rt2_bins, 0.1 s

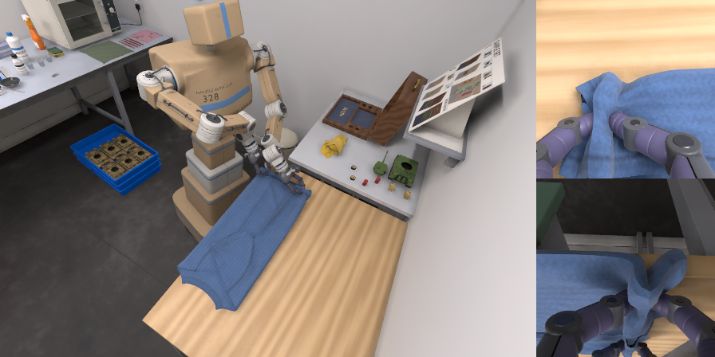R 406 26 816, 55 17 -82, -29 96 0, 3, tips 0 3 143, 0 22 144. L 592 76 815, 71 21 -67, 29 -96 0, 1, tips 0 -7 142, 0 -24 144. Base. Camera 995 -639 1795, -43 50 -75, 68 73 10

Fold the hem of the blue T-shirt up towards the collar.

0 128 128 132 128 128 128 255 128 128 128 128 128 128 128 128 132 128 128 128 255 128 128 128 128 128 128 128 128 128
